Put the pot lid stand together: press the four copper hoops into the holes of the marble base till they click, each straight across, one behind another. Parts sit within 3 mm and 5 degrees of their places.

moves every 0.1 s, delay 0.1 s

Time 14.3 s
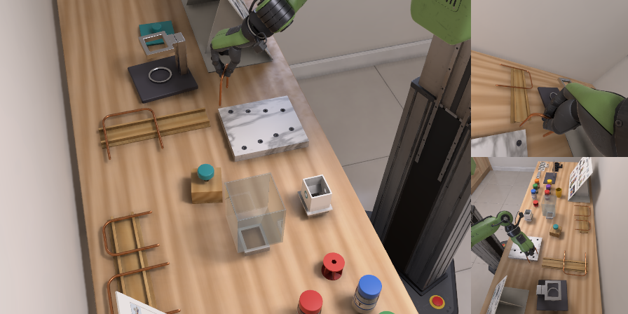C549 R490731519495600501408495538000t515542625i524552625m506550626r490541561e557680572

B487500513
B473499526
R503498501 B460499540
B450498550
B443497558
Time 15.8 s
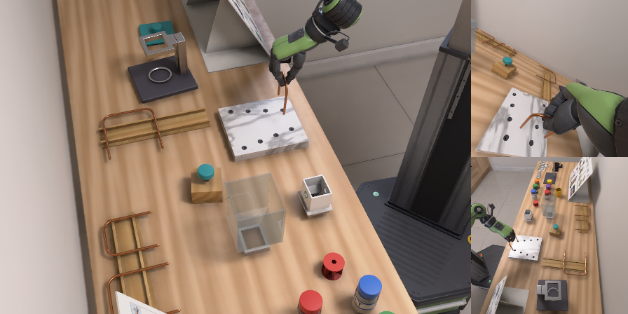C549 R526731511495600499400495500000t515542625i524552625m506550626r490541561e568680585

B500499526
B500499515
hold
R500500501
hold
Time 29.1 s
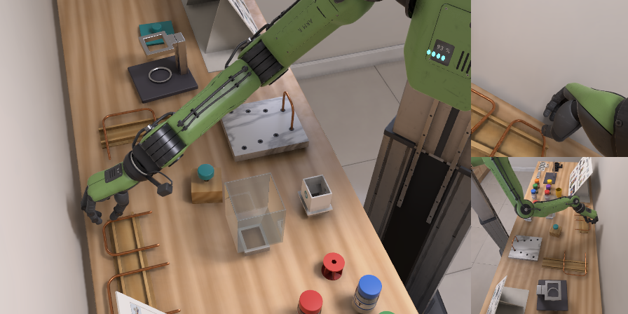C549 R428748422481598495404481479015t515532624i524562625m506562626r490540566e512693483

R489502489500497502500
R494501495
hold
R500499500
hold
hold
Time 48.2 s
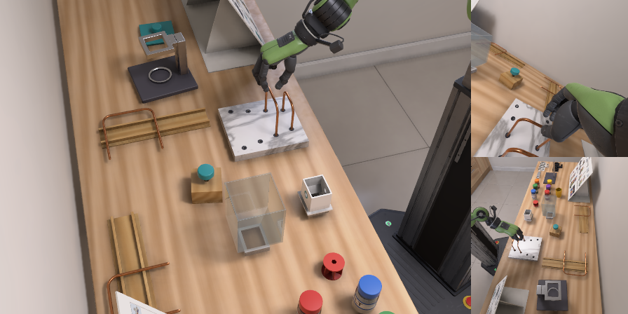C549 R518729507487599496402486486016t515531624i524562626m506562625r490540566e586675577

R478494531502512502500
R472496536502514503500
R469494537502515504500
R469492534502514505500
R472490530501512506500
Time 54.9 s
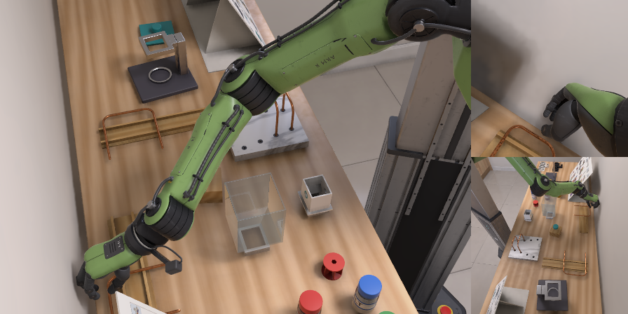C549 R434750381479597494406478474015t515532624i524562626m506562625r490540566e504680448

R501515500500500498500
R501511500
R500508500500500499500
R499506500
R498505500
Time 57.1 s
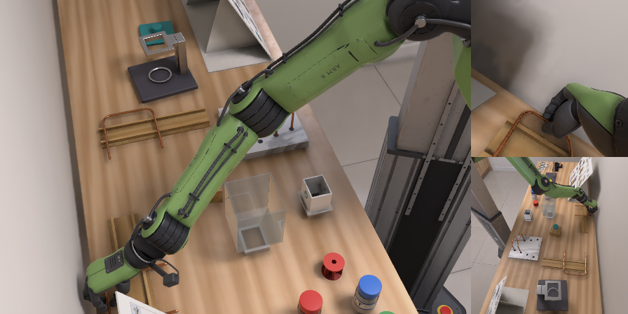C549 R433762381484598494405483474003t515536625i524553626m506555625r490540566e508685440

Rt500503499i499499499m500499499
Rt500505498i499498499r500500498
Rt500507498i499497499m500500499r500500497
Rt500505499r500500497
Rm500498499r500501498
Rr500501498
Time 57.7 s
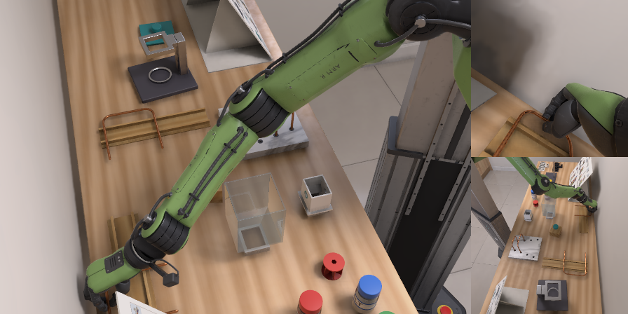C549 R433762381484598494405483474001t515537624i523553625m506554625r490541562e508685440

hold
R501499500
R500497500
R500494501499500501500
R500490501498500501500
R500486501497500502500
R500481501497500502500
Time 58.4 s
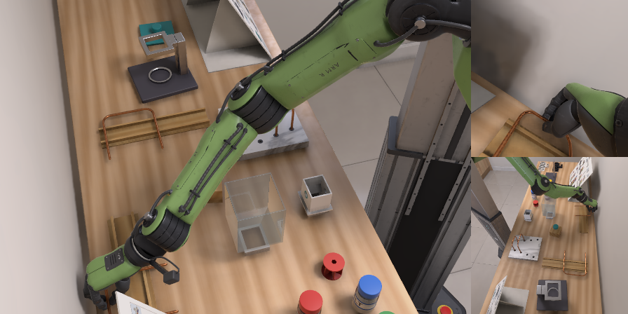C549 R433760381483598493405481474001t515537624i523553625m506554625r490541561e507684442

R502477501497500502500
R503473502498500503500
R505470502498500503500
R507467503498500503500
R510466503498500503500
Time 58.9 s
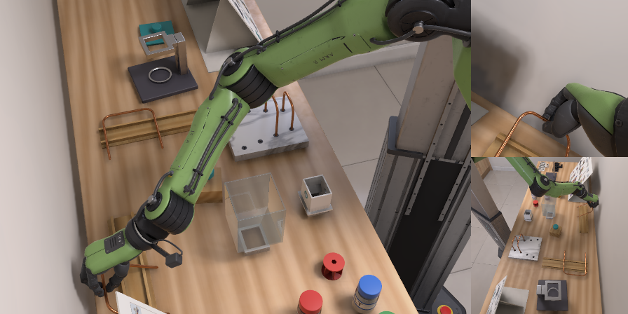C549 R434747382478597488406475476000t515538624i523552625m506553625r490541561e502676453

R513466504499500503500t501505499m500500501
R516468504499501503500
R516470503499501503500m500499500
R515475502499501503500i500498500m500497498
R513481502499501502500m500498499
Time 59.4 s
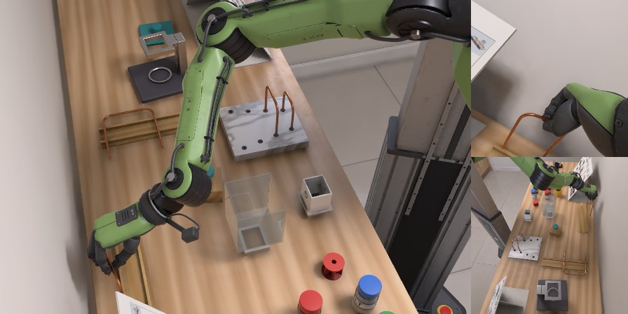C549 R440728383472595485408469477000t515540624i523551625m506553625r490541561e493656461

R509486502499501502500
R505491501t500503499i500497499
R503496500500501501500
R502499500500501500500
R501500500
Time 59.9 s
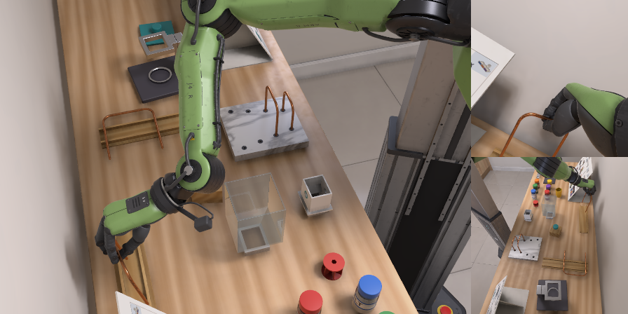C549 R444721384468594484408465479000t515540624i524550625m506552625r490541561e488644459

Rm500499500
hold
B500500495
B500500482
B500500463
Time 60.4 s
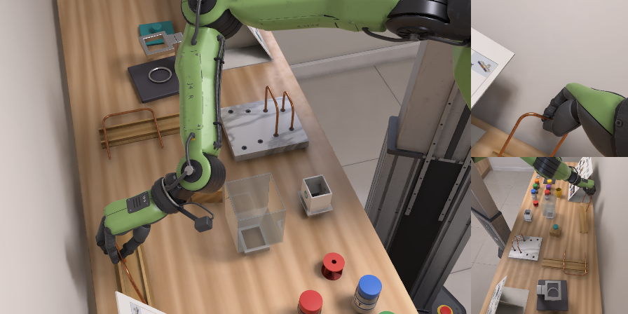C549 R444721384468594484408466480000t515541624i524550625m506551625r490541561e488645459

R500499502 B500500448
R500499503 B500500440
R500499502 B500500441
B500500449
B500500465
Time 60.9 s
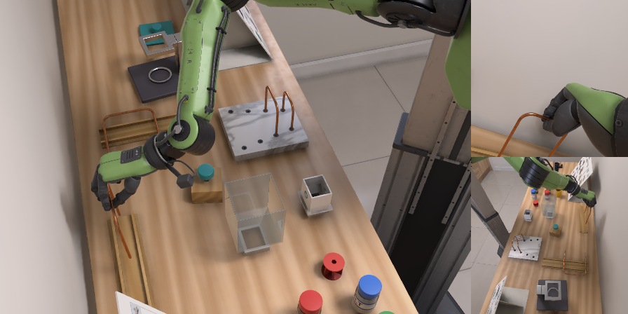C549 R436721416466594490406466497000t515540624i524550625m506551625r490541561e492644481

R501500498 B500500484
B495500496
R500500497 B486500496
B474500492
B463500488
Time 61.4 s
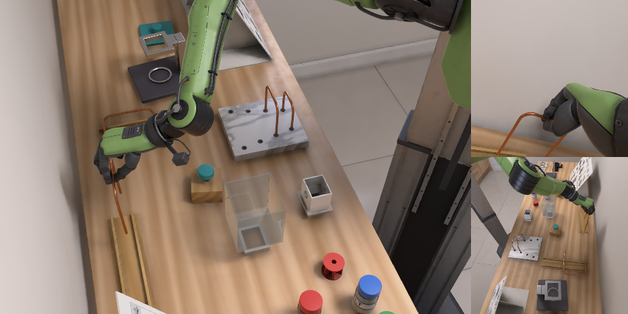C549 R436722430466594493406466503000t515540624i524550625m506551625r490541561e497645492

B454501485
B446501481
B440501480
R501499500 B435501479
B433501477
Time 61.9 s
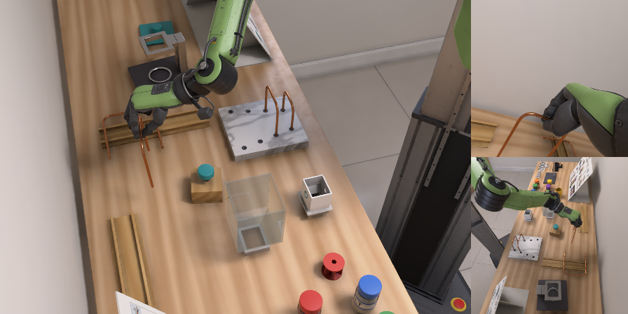C549 R447722463465594495407466509000t515540624i524550625m506551625r490541561e513645522

B432501476
R501499501 B434502476
B438501477
B444501482
R499499496 B452501484
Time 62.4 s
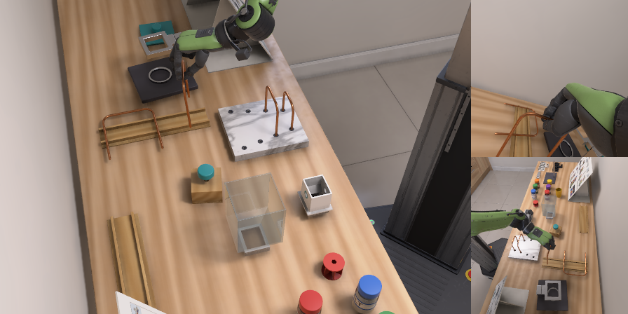C549 R468721510465594498408466517000t515541624i524550625m506551625r490541561e537644561

B460501486
B470500490
B481500494
R499501498
hold
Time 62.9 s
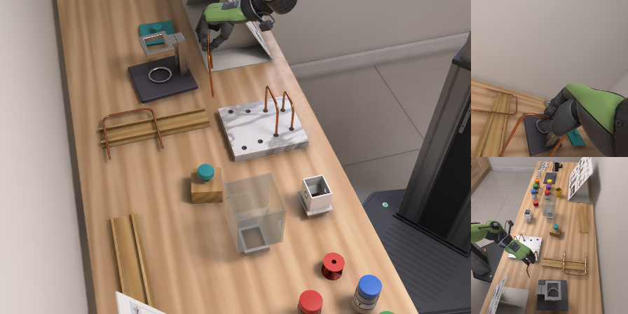C549 R480721533464593499409465522000t515541624i524550625m506551625r490541561e551645581

hold
R503500495 B499500500
R510499493500499499500
R517499487499498498500
R520499479499497498500
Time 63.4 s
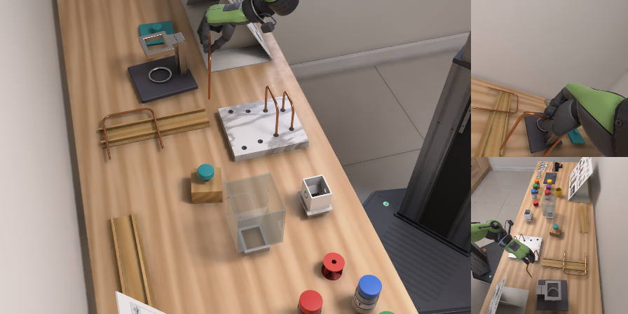C549 R481721531465594499408466521000t515540624i524550625m506551625r490541561e552646582

R524499470500496497500
R527497467500495497500
R530493467500495497500
R530491468499494497500
R528492470499494497500
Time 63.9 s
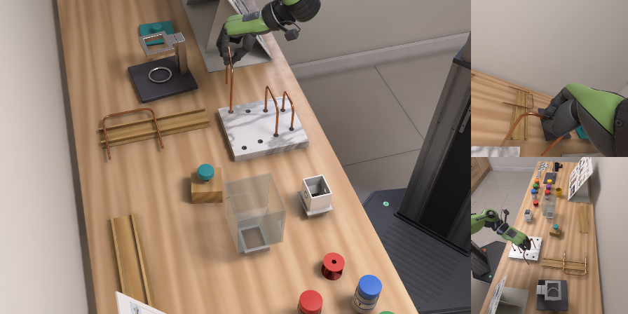C549 R495720516470595497405471514000t515540624i524550625m506551625r490541561e558658581

R524495472500494497500
R519500477500495496500
R515506482500496496500
R510512489500497496500
R506516494501497496500
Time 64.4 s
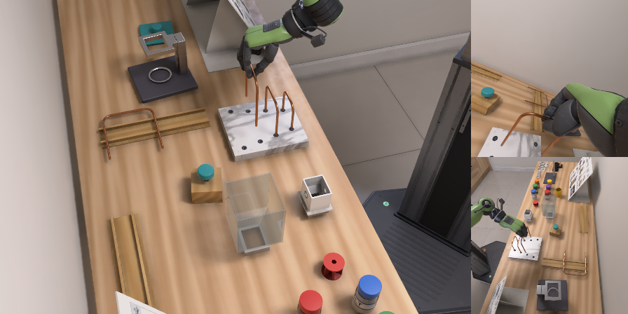C549 R507719503477597494403477505000t515540624i524550625m506551625r490541561e565672577

R503516497501498497500
R501513498500499497500
R500509499
R501505500500500499500
R501503500
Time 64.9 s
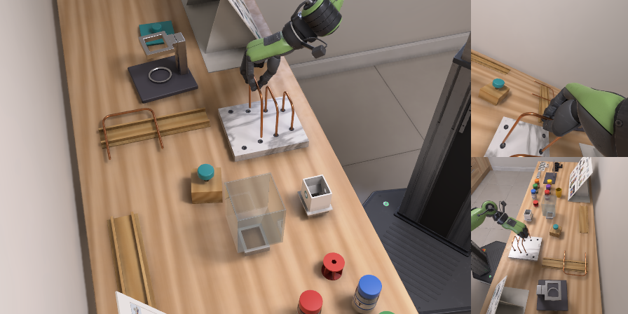C549 R508726501482598494402482502000t515540624i524550625m506551625r490541561e569679574

hold
hold
R500499500
hold
hold
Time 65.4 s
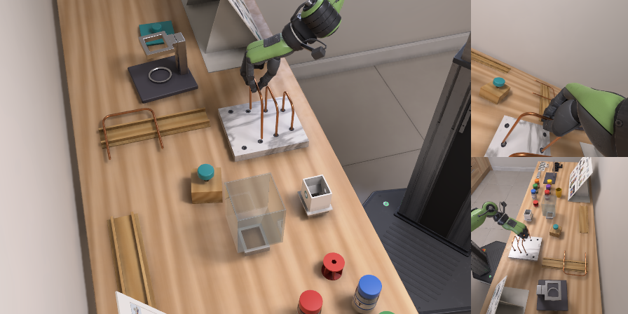C549 R508727501483598494401483502000t515540624i524550625m506551625r490541561e569679573

hold
R500500500
R499501500500499500500
R498502501
R498502502500499501500
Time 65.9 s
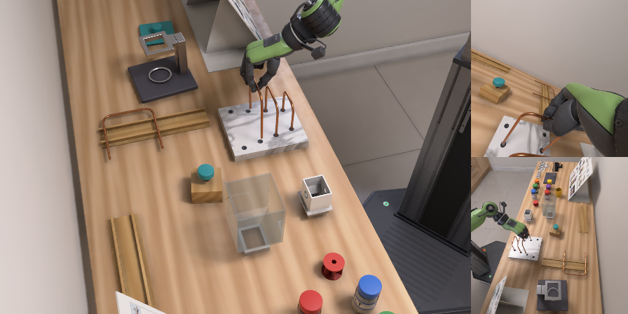C549 R508727501483598494402483502000t515540624i524550625m506551625r490541561e569679574

R498501501
R499501500500499500500
R500501500500499500500
hold
hold
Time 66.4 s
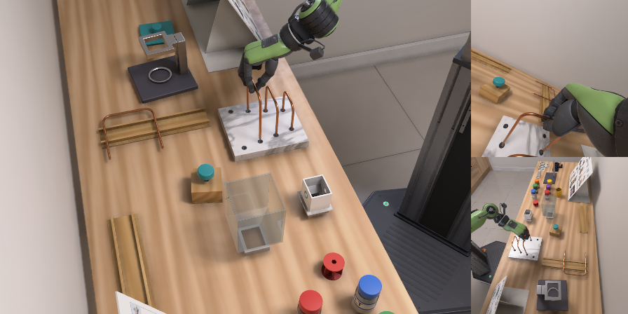C549 R507728502482598494402482500000t515540624i524550625m506551625r490541561e569678574

hold
hold
hold
hold
hold
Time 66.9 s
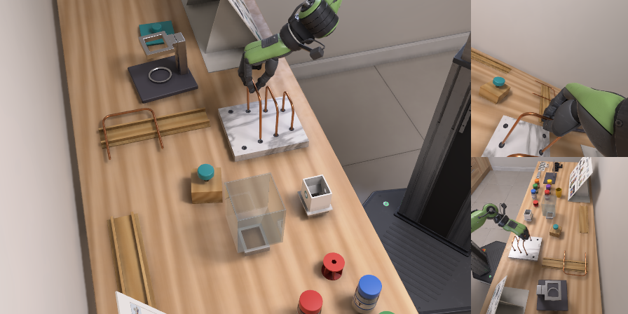C549 R507728502482598494402482500000t515540624i524550625m506551625r490541561e569678574

R500500500
R499500499
R499501499
R499501499
hold
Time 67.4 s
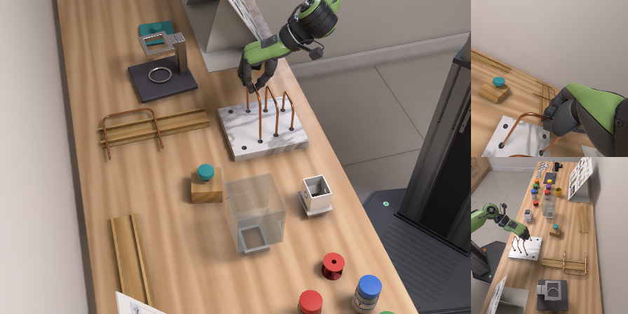C549 R507728502482598494402482500000t515540624i524550625m506551625r490541561e569679574

R500501499
R500502499
R500503499
R500504500500500499500
R500504500
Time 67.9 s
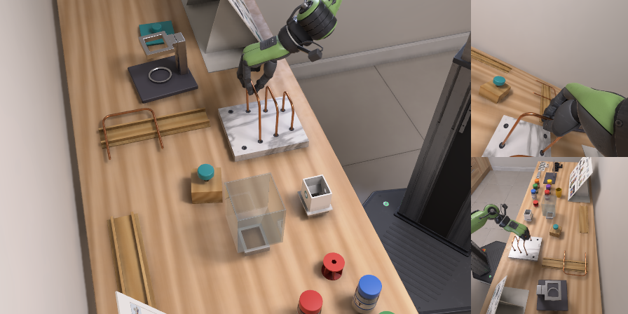C549 R507729502483598494402483500000t515540624i524550625m506551625r490541561e570679573

R500505500
R501505500500500499500
R501506499
R501505499500500499500
R501503500
